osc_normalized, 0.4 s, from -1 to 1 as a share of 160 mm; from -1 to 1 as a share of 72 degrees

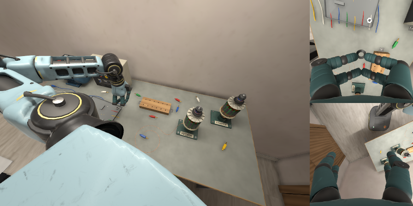R 272 -387 590, 0 0 -100, 0 100 0, 112, tips 19 -66 131, 19 66 131, -19 66 131, -19 -66 131. L 268 417 159, 0 1 -100, 86 51 0, 10, tips 19 13 109, 19 -14 109, -19 -7 108, -19 7 108. Base. Head 42 54. Camera 105 50 643, 44 39 -81, 67 -74 0

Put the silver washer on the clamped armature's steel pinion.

[0.003, -0.001, -0.001, 0.000, 0.000, 0.000, -1.00, 0.000, 0.000, 0.000, 0.000, 0.000, 0.000, 0.000, 0.000, 0.000, 0.000, 0.000, 0.000, 0.364, -0.571, 0.274, 0.000, 0.000, 0.000, 1.00, 0.000, 0.000, 0.000, 0.000, 0.000, 0.000, 0.000, 0.000, 0.000, 0.000, 0.000, 0.000, 0.000, 0.000, 0.000, 0.000, 0.000]
